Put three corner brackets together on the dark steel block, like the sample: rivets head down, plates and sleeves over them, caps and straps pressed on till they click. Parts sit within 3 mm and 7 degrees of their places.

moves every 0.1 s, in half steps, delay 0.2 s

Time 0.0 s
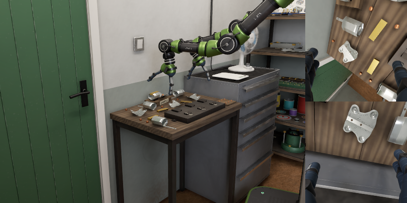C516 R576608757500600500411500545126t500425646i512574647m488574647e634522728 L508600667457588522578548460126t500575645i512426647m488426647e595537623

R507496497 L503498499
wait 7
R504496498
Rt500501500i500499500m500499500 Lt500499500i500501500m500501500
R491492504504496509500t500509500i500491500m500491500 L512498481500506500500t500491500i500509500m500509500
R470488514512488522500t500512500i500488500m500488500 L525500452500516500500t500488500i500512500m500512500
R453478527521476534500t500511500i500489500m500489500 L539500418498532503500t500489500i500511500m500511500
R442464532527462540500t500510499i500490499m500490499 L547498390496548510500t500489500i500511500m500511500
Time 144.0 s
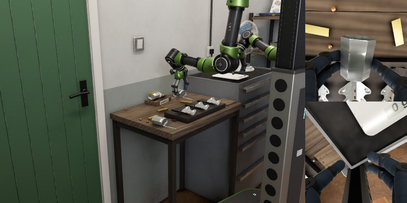C516 R638596739500600500595500531039t500471645i512528646m488528646e692562670 L545616692499600500571501570048t500533645i512468647m488468647e594562617

L642506522
L628510518501500498500
L598522513
L559540508
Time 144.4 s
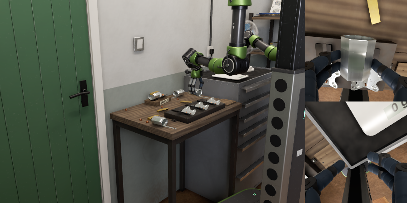C516 R638596739500600500595500531039t500471645i512528646m488528646e692562670 L570617697499600500569501572048t500533645i512468647m488468647e601562609

L527544502
hold
hold
L501502498
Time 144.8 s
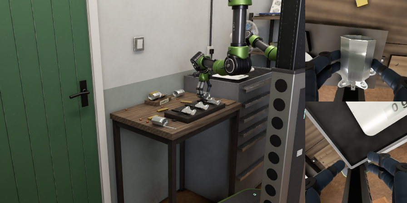C516 R638596739500600500595500531039t500471645i512528646m488528646e692562670 L577623698500600500569500572048t500533645i512468647m488468647e601562607

hold
hold
hold
hold
hold
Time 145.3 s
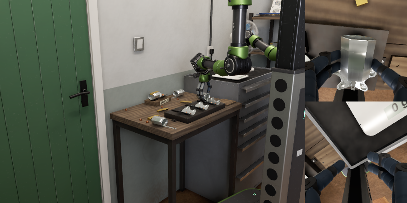C516 R638596739500600500595500531039t500471645i512528646m488528646e692562670 L578624698500600500569500572048t500533645i512468647m488468647e601562607

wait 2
L498506499
L498512499
L498514499
L500512500
L500510500
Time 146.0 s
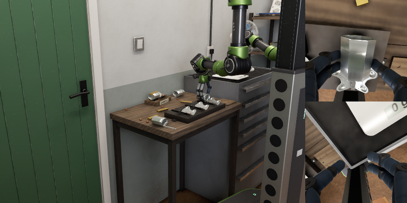C516 R638596739500600500595500531039t500471645i512528646m488528646e692562670 L577625698500600500570500572048t500533645i512468647m488468647e601562607

L501510498
hold
hold
hold
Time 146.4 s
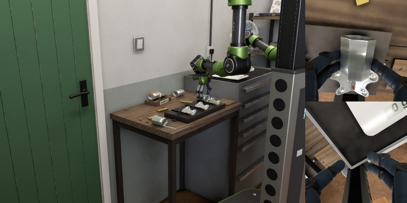C516 R638596739500600500595500531039t500471645i512528646m488528646e692562670 L577627698500600500569500572048t500533645i512468647m488468647e601562607

hold
Lt500495499i500505499m500504499
Lt500499500i500500501m500500501
Lt500502500i500498500m500499500
Lt500503500i500497500m500497500
Lt500504500i500496500m500496500
Lt500508500i500493500m500492500
Li500493500
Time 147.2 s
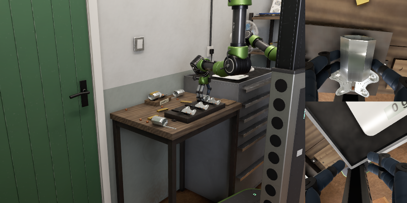C516 R638596739500600500595500531039t500471645i512528646m488528646e692562670 L577627698500600500569500572053t500535645i512465647m488465647e601562607

Lt500506500
hold
hold
L501494498
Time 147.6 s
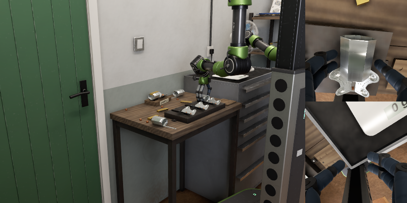C516 R638596739500600500595500531039t500471645i512528646m488528646e692562670 L577627698500600500569500572067t500543645i512458647m488459647e601562607

L501488498
L501472498
L501452498
L483442494
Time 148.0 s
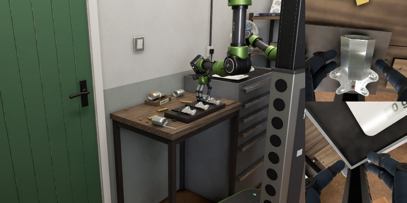C516 R638596739500600500595500531039t500471645i512528646m488528646e692562670 L577625698500600500570500572068t500543645i512458647m488458647e601562607

L452446487
L413460477
L382476467498504499500
L371490462499520502500
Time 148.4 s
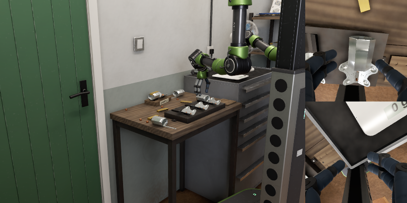C516 R638596739500600500595500531039t500471645i512528646m488528646e692562670 L570617696500600501569500572068t500543645i512458647m488458647e601562608

L376496465504544505500
L382498481509562515500
L380500503516568527500
L382502516520568536500
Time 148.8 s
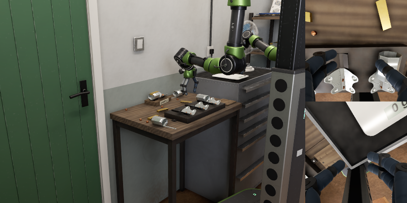C516 R638596739500600500595500531039t500471645i512528646m488528646e692562670 L549615691498600503583500556068t500543645i512458647m488458647e595562616

L386504517517566541500
L399504508512568545500
L411504496505568545500
L424502486498570541500
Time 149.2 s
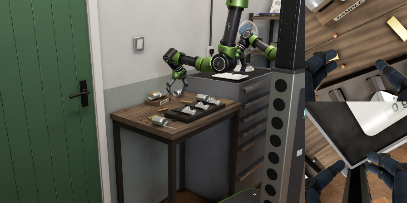C516 R638596739500600500595500531039t500471645i512528646m488528646e692562670 L528616694480596518596517520068t500543645i512458647m488458647e587561623

L435502476492570540500
L445502471487572537500
L452502463482572533500
L459500460478574528500
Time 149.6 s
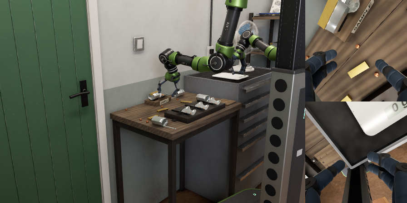C516 R638596739500600500595500531039t500471645i512528646m488528646e692562670 L515617691467590527590539480068t500543645i512458647m488458647e585560624

L464500456474574526500
L467498454472574523500
L471498452468572520500
L473496448466572517500
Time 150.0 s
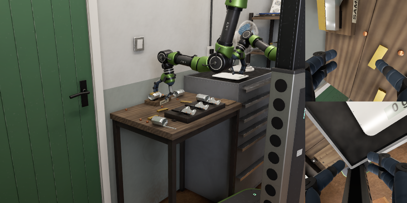C516 R638596739500600500595500531039t500471645i512528646m488528646e692562670 L508617684465589530564546439068t500543645i512458647m488458647e584560624

L479496442464572513500
L486494435463572507500
L495494429460570504500
L505492420460570496500
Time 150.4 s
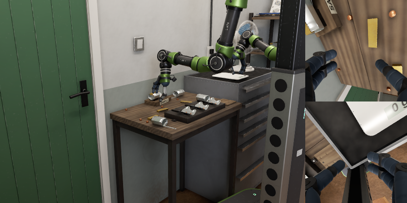C516 R638596739500600500595500531039t500471645i512528646m488528646e692562670 L504617674470592526528534410068t500543645i512458647m488458647e585561623

L515492411458568488500
L529492400458566481500
L542494390460564473500
L542496387467568473500
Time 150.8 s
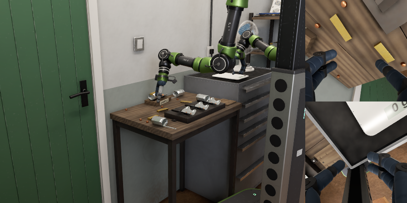C516 R638596739500600500595500531039t500471645i512528646m488528646e692562670 L506616659483598513489511401068t500543645i512458647m488458647e588561620

L525498391478572479500
L503500389487566487500
L486504378493550493500
L479512374497530498500
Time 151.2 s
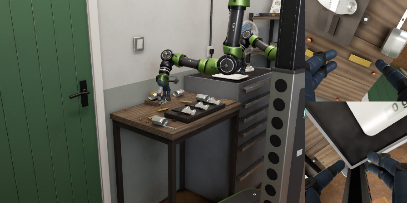C516 R638596739500600500595500531039t500471645i512528646m488528646e692562670 L511615640499600501451501413068t500543645i512458647m488458647e596562614

L483522383
L488536413499506502500
L496550450
L498548480
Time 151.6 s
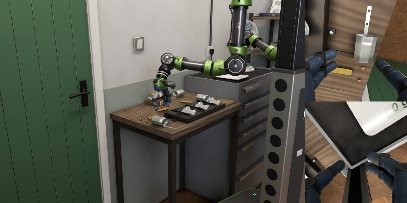C516 R638596739500600500595500531039t500471645i512528646m488528646e692562670 L508619620501600500440501420068t500543645i512458647m488458647e602562612

L501530494
hold
hold
hold
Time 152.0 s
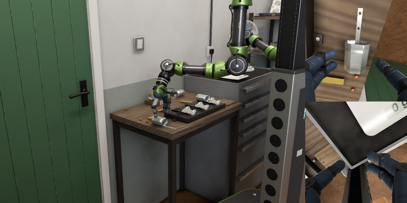C516 R638596739500600500595500531039t500471645i512528646m488528646e692562670 L508625618500600500440500420068t500543645i512458647m488458647e602562612

hold
L500512500
L500524500
L500534500
L501534498
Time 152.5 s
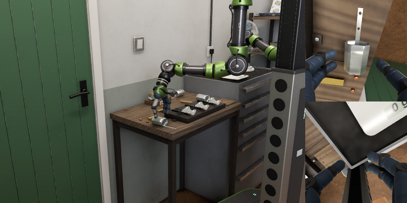C516 R638596739500600500595500531039t500471645i512528646m488528646e692562670 L508627618500600500440500420068t500543645i512458647m488458647e602562612

L503532499
L503526499
L503520499
L501514498
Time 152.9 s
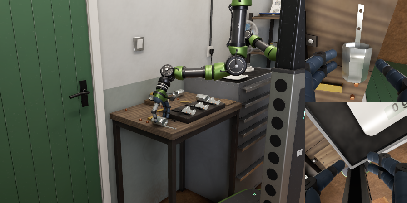C516 R638596739500600500595500531039t500471645i512528646m488528646e692562670 L508633618500600500440500420068t500543645i512458647m488458647e601562612

hold
hold
hold
hold
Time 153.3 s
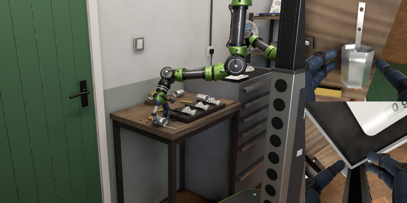C516 R638596739500600500595500531039t500471645i512528646m488528646e692562670 L507635618500600500440500420068t500543645i512458647m488458647e600562612

Lt500495500i500505500m500505500
hold
Lt500495500m500505500
Lt500495500i500505500m500505500
Lt500495500i500505500m500505500
Lt500495500i500505500m500505500
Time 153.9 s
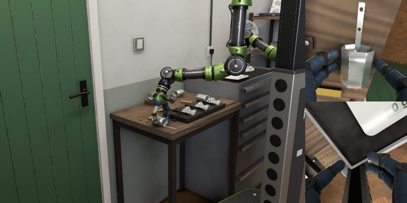C516 R638596739500600500595500531039t500471645i512528646m488528646e692562670 L508635618500600500440500420059t500539645i512462647m488463647e601562612

Lt500495500i500505500m500505500
Lt500500501i500506500m500505500
Lt500498500i500502500m500502500
Lt500494499i500504499m500504499
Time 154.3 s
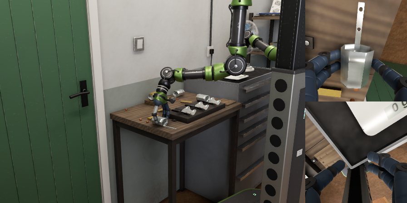C516 R638596739500600500595500531039t500471645i512528646m488528646e692562670 L508635618500600500440500420050t500534645i512467647m488467647e601562612

Lt500489497i500505498m500505498
Lt500488497i500507498m500507498
Lt500489498i500508499m500508499
Li500509499m500509499
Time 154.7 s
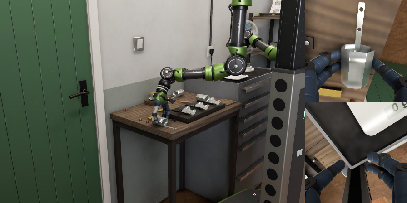C516 R638596739500600500595500531039t500471645i512528646m488528646e692562670 L508635618500600500440500420049t500533645i512468647m488468646e601562612

hold
hold
L503496499
L503492499
L503486499
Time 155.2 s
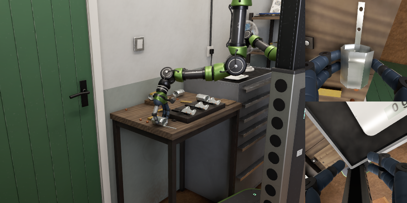C516 R638596739500600500595500531039t500471645i512528646m488528646e692562670 L508635618500600500440500420048t500533645i512468647m488468647e601562612

L501478498
L501462498
L503446502
L513430513
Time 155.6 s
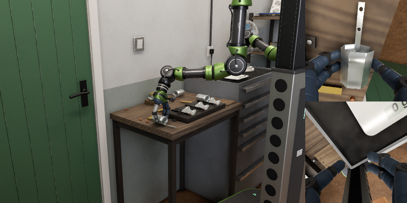C516 R638596739500600500595500531039t500471645i512528646m488528646e692562670 L508631618500600500440500420048t500533645i512468647m488468647e601562612

L527424529500504500500
L551434558
L575454584500506500500
L589474602500506500500
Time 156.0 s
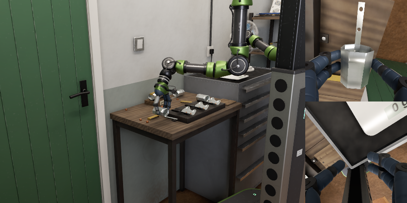C516 R638596739500600500595500531039t500471645i512528646m488528646e692562670 L511619623500600500439500421048t500533645i512468647m488468647e605562610

L595486608500506500500
L596492611501506498500
L596498611501506498500
L595500613503506499500
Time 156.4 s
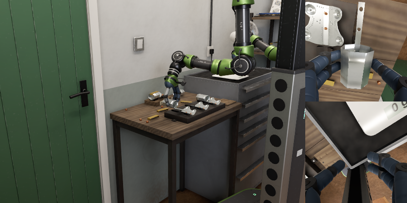C516 R638596739500600500595500531039t500471645i512528646m488528646e692562670 L527616641499600499436499423048t500533645i512468647m488468647e609561605

L596502611503506499500
L592504609
L588506604501504498500
L579510593501504498500
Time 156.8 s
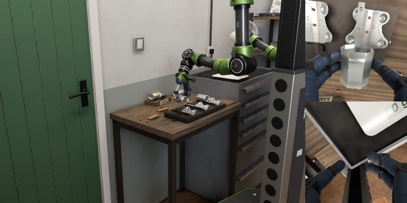C516 R638596739500600500595500531039t500471645i512528646m488528646e692562670 L543616660499600499433499426048t500533645i512468647m488468647e605562603

L566516579501506498500
L544532551
L525542525
L510534506
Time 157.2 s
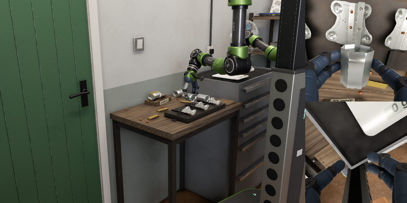C516 R638596739500600500595500531039t500471645i512528646m488528646e692562670 L554619675499600499431499428048t500533645i512468647m488468647e601562608

hold
L501504498
hold
L501500498
